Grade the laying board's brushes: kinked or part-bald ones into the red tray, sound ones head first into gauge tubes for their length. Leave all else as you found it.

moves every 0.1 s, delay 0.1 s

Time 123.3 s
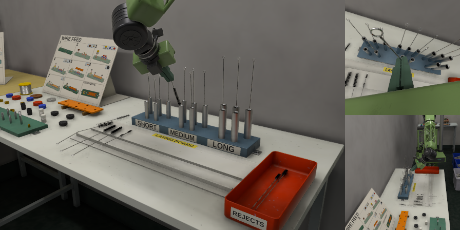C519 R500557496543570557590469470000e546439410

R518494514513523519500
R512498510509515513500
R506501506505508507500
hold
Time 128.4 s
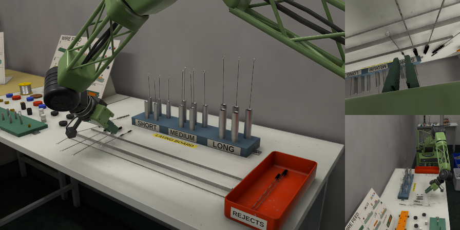C519 R454596486540571557419499558014e510480409

hold
hold
R500506500
R500513500
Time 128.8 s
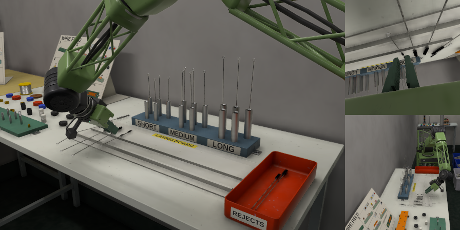C519 R454596486540571557418500557014e510480409

R500517500
R500515500
R500511500
R500506500500500500486
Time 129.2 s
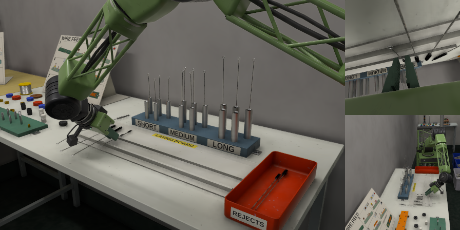C519 R454602486540571558418500558014e509484410

hold
hold
hold
hold
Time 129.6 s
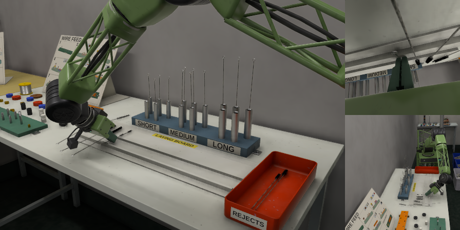C519 R454603486540571558418500558001e508485410

hold
R501499500
R503495498
R507489495
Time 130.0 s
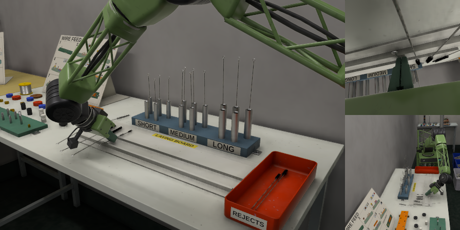C519 R454603486540571558418500558000e508484410

R517485486
R529483477499500500500
R539483469
R546486464499501500500
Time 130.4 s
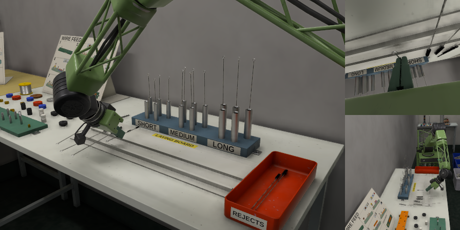C519 R463596478540572558418500557000e513474407

R548490462499501500500
R548491461
R549493461498501500500
R549494461
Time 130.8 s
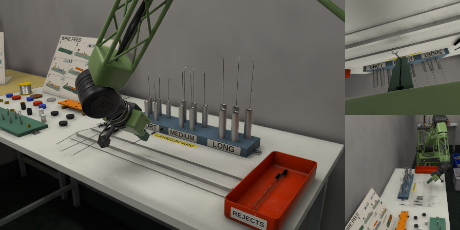C519 R484592461539572557418499557000e522457398

R549495461
R548496461499501500500
R549496461498502501500
R549497461
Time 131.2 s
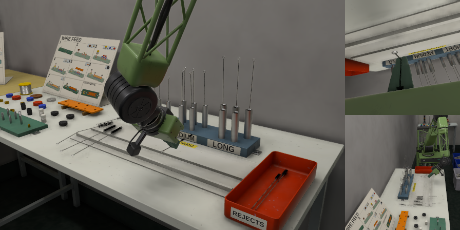C519 R505590444539573556418499558000e531444389

R549498461
R549499461499501500500
R549499461498501500500
R549499461498501500500
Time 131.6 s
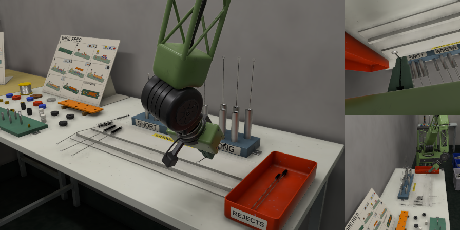C519 R526589426539575554419499559000e538434380

R549501461
R548502461499501500500
R544503465
R538504471499501500500
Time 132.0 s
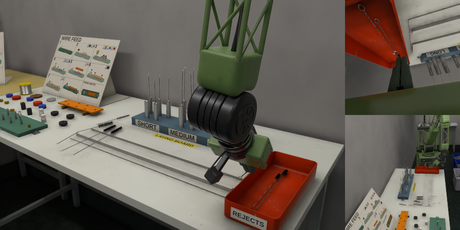C519 R546589409538575553419499559000e543428371

R526505479
R515505488499501500500
R506504495
hold
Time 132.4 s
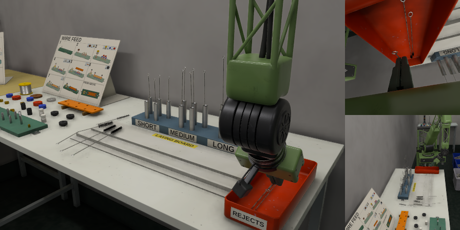C519 R556591401539576552420500560000e542428366

hold
hold
R500505500
R500511500
R499517500
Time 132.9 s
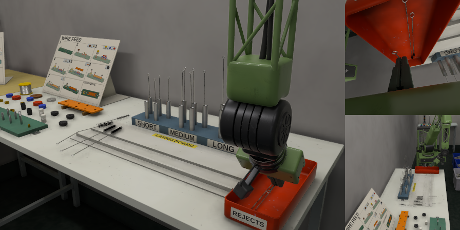C519 R556592401539576552420500560000e541429366

R500521500
R500520500
R499516500
R499511500
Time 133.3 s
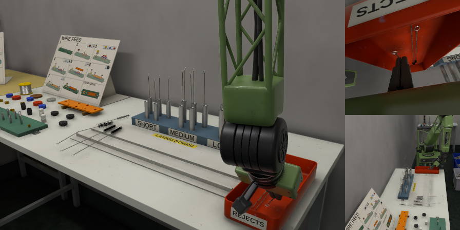C519 R556600401539576552420500560000e532437368

R499507500500500500510
R500503500500500500508
hold
hold
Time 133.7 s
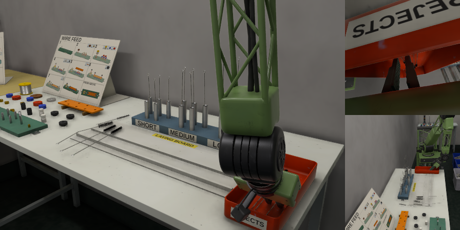C519 R556604401539576552420500560015e528440369

hold
hold
R500494500
R498486502
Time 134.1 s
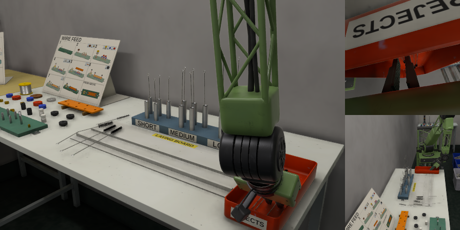C519 R556604401539576552420500560014e528440369

R490475507
R480468513500499500500
R468468521
R458474528501499499500
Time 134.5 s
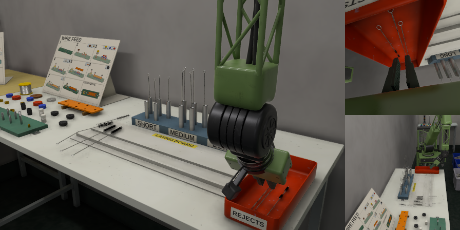C519 R550592405538576552419500559014e539431368

R452482533501498499500
R449487534501498500500
R448492535502498500500
R448495534502498500500
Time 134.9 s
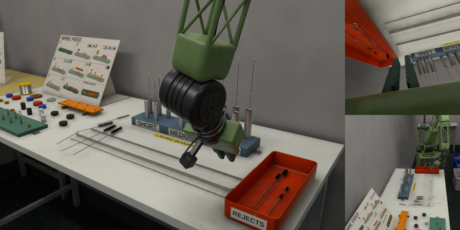C519 R529584420538575553418500558014e544428374

R448498534501498500500
R448500535501497500500
R447503535502497500500
R447504535502498500500
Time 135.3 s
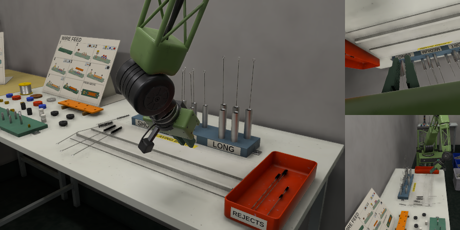C519 R507583435537574555417500555014e538434381

R447505535502498500500
R448507535502497500500
R448508535
R448509534501498500500
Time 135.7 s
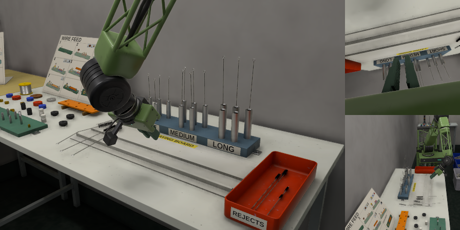C519 R484585451536573558415500553014e528446388

R448510534502497499500
R448511534
R448512535502498500500
R449513534502497500500
